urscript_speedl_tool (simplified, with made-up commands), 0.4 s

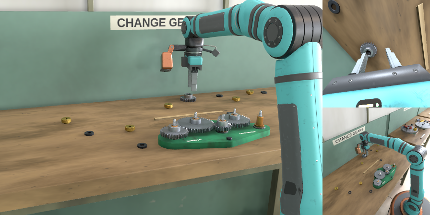R 128 342 1359, 0 100 -1, 10 -1 -100, 54. Base. Camera 408, 1 30 95, 100 -2 0

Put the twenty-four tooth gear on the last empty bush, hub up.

speedl(in_tool([-0.008, -0.032, 0.027, 0.00, 0.00, -0.04]), a=5)
rq_move(131)
set_base([0.000, 0.000, 0.000])
